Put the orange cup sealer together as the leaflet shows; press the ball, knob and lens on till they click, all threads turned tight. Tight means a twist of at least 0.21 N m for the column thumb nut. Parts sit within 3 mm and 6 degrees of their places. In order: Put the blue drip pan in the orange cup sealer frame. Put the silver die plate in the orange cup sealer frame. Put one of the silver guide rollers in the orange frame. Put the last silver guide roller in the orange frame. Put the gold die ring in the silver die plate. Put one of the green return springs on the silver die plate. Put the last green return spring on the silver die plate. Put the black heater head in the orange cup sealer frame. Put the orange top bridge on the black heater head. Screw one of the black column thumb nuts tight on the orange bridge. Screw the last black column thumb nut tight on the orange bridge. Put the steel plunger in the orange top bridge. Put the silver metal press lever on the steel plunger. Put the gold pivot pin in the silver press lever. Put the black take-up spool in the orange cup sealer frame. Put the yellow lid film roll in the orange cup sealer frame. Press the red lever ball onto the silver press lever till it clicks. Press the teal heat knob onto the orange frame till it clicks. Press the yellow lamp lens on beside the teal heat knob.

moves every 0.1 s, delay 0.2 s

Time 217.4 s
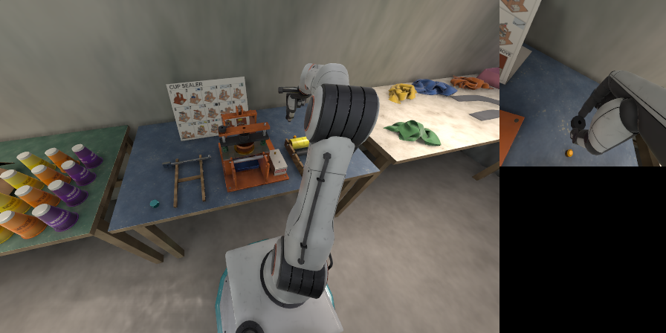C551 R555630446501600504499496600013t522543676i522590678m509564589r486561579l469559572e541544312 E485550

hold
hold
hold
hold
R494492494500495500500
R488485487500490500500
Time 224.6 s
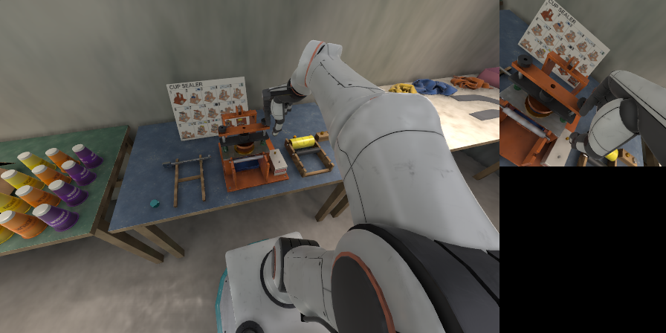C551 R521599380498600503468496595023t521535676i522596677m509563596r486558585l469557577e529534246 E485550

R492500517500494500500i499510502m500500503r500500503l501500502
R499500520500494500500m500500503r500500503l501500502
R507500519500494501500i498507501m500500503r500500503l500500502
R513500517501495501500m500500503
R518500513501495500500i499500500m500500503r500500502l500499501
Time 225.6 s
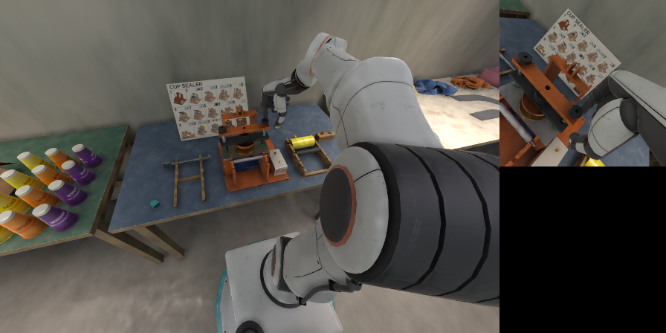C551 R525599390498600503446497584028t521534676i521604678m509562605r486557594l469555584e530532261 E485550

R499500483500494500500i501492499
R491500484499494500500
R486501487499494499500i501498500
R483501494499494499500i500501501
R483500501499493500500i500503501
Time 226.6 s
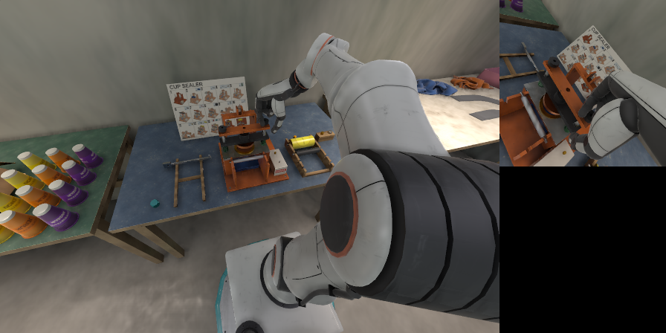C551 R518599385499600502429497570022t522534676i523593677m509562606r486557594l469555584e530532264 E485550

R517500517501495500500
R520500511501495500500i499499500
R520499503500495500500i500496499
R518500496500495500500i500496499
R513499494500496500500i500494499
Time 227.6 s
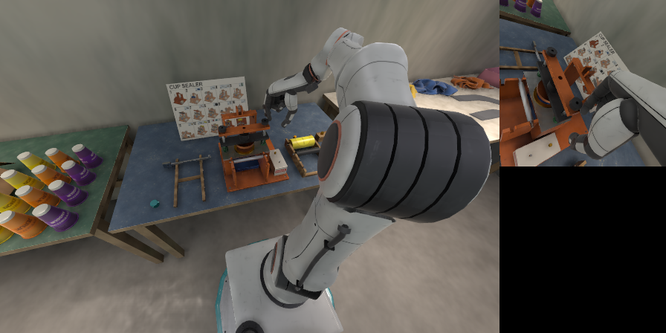C551 R529600391498600503419497558026t522534676i520600678m509562605r486557594l469555584e533532275 E485550

R502501487499497500500
R499501482499495500500i501497499
R494500482500494500500
R488500485500495500500i501502500
R484500490499497500500i500504501
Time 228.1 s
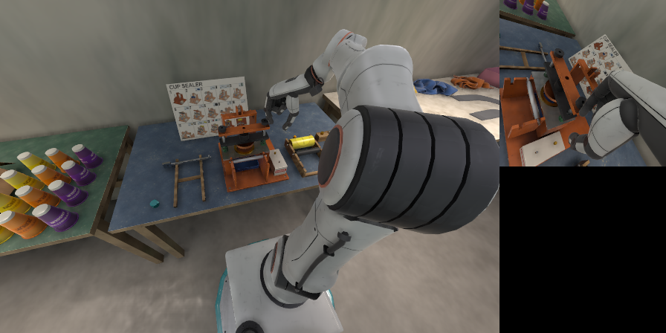C551 R529600386498600503416497554023t522534676i522594677m509562605r486557594l469555584e532532272 E485550

R482501496i499505501
R483500503i499505501
R486499510i499507501
R492500515i499507501
R498500518i498506501
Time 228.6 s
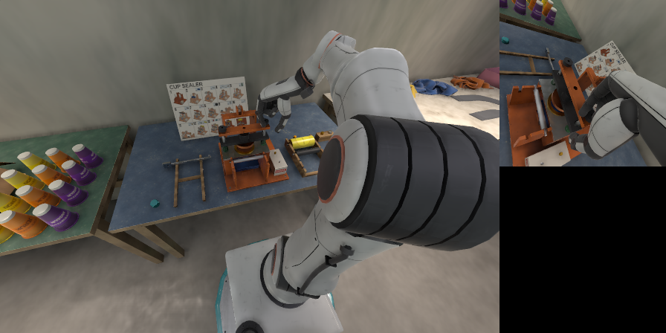C551 R520600384498600502414497551023t522534676i522596678m509562606r486557594l469555584e531532269 E485550

R505500519i498505500
R511500516i498501500
R517500512
R519499505i500496499
R518500498i500495499
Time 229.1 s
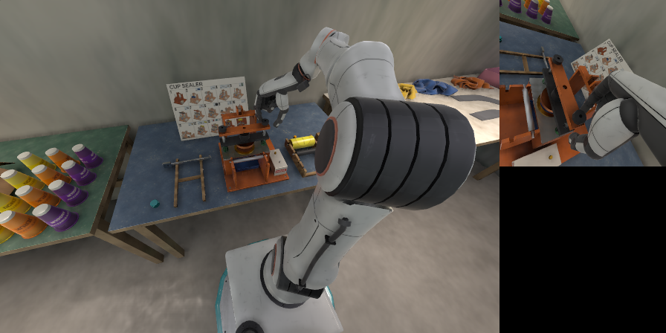C551 R522600393498600502414497551028t522534676i520605679m509562606r486557594l469555584e534532278 E485550

R515499490i501493499
R511499485i501493499
R504499481i502492499
R496500479i502492499
R489500481
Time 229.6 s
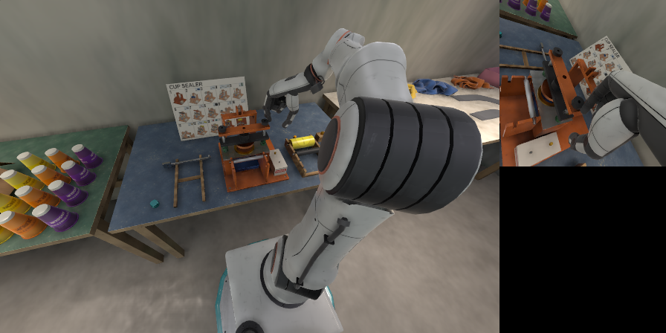C551 R529600389498600503415496552024t522534676i521598677m509562605r486557594l469555584e533532275 E485550

R485500486i500501501
R483500493i500503501
R482500500i500503501
R484500507i499505501
R488500512i499505501
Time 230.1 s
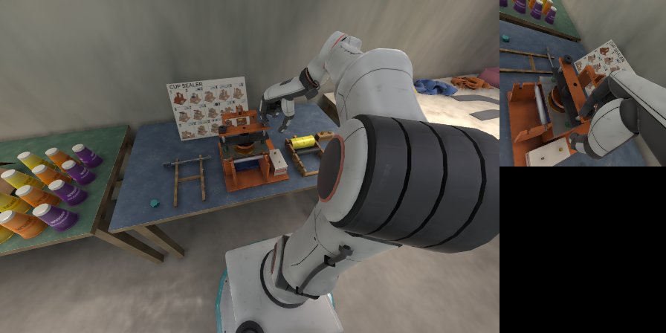C551 R522600383498600502414497551023t522534676i522595678m509562606r486557594l469555584e531532269 E485550

R494500516
R502500518i498506501
R509500518
R514500514
R518500508i499497499
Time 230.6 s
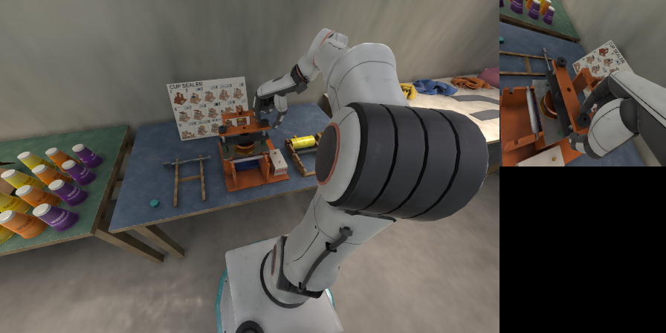C551 R519600390498600502414497551027t522534676i521603679m509562606r486557594l469555584e533532275 E485550

R520500501i499496499
R518500494i500494499
R515499488i501493499
R508499483i501492499
R501499479i502491498
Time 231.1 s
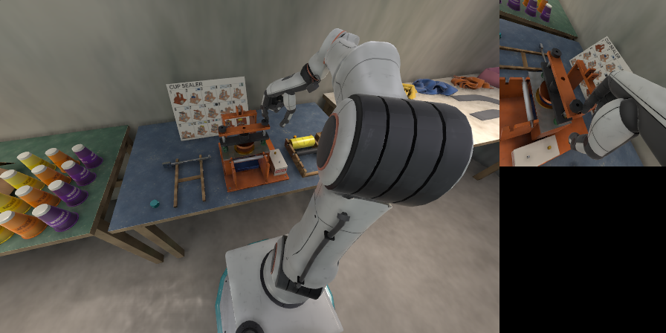C551 R528601392498600502414497551028t522534676i520605679m509562606r486557594l469555584e534532278 E485550

R496500482i502494499
Ri501499500
R499501497i500501501
R500500499i499503501
Ri499504501
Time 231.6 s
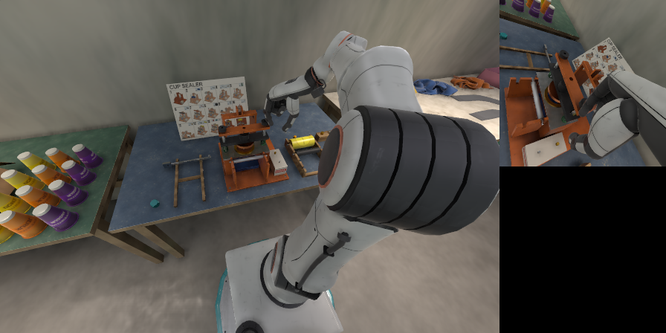C551 R529600386498600503414497552022t522534676i522594677m509562605r486557594l469555584e532532272 E485550

R498500499i499505501
R497500498i499505501
R495500496i499506501
R494499496i499507501
R494499496i499507501
R494500497500499500500i499508501
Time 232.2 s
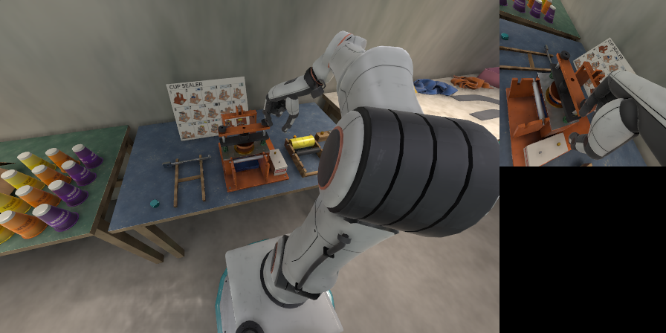C551 R528601385498600502414497552023t522534676i522595678m509562605r486557594l469555584e532532271 E485550

R493500498i499508501
R493500499i499509501
R493500499i499510501
R493500500
R494500502i499510501
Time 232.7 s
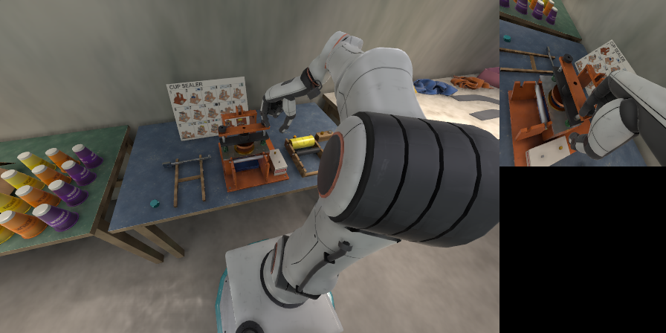C551 R525600383498600502414497551023t522534676i522596678m509562606r486557594l469555584e532532270 E485550

R494499503i498509501
R494499503
R495499503i498505500
R496500504
R497500504i499501500
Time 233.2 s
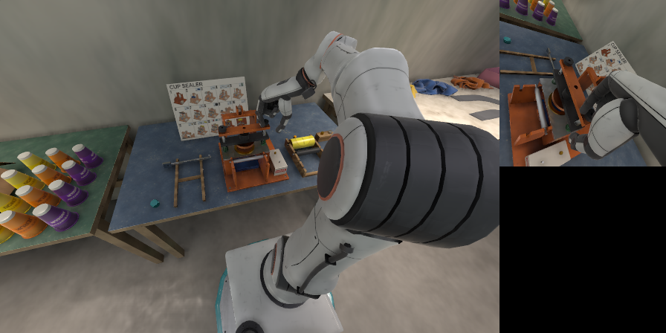C551 R522600384498600502414497550027t522534676i521603679m509562606r486557594l469555584e532532270 E485550

R497499504
R497499505i499500500
R498500506i499499500
R499500506i499498500
R500499506i499498500
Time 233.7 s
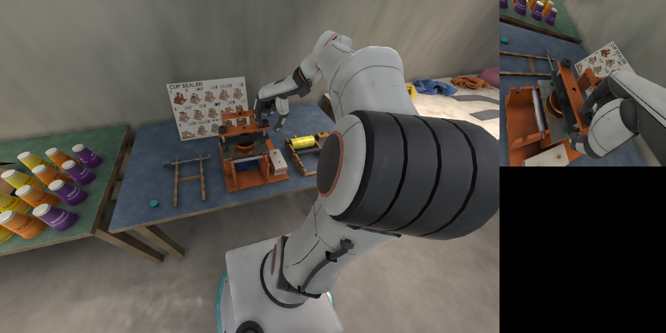C551 R519601386498600502414497550027t522534676i521603678m509562606r486557594l469555584e532532271 E485550

R500499506i499497500
R501500506
R503500506i500496499
R503499506
R503499505i500495499
